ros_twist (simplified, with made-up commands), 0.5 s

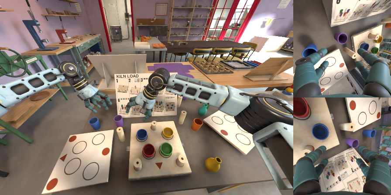R 470 87 180, 5 43 -90, 9 90 44, 75, tips 19 -46 131, 19 45 131, -19 45 131, -19 -45 131. L 488 280 179, -5 -43 -90, -10 -89 44, 71, tips 19 44 131, 19 -43 131, -19 -43 131, -19 43 131. Base. Camera 140 10 551, 77 7 -63, 9 -100 0

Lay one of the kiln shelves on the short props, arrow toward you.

right_twist: {linear: {x: 0.000, y: -0.001, z: 0.000}, angular: {x: 0.00, y: 0.00, z: 0.00}}
right_gripper: {position: 0.075}
right_thumb: {thumb_x: 0.000, thumb_y: 0.000, thumb_z: 0.000}
right_index: {index_x: 0.000, index_y: 0.000, index_z: 0.000}
right_middle: {middle_x: 0.000, middle_y: 0.000, middle_z: 0.000}
right_ring: {ring_x: 0.000, ring_y: 0.000, ring_z: 0.000}
left_twist: {linear: {x: 0.000, y: 0.000, z: 0.000}, angular: {x: 0.00, y: 0.00, z: 0.00}}
left_gripper: {position: 0.072}
left_thumb: {thumb_x: 0.000, thumb_y: 0.000, thumb_z: 0.000}
left_index: {index_x: 0.000, index_y: 0.000, index_z: 0.000}
left_middle: {middle_x: 0.000, middle_y: 0.000, middle_z: 0.000}
left_ring: {ring_x: 0.000, ring_y: 0.000, ring_z: 0.000}
cmd_vel: {linear: {x: -0.132, y: -0.018}, angular: {z: 0.519}}
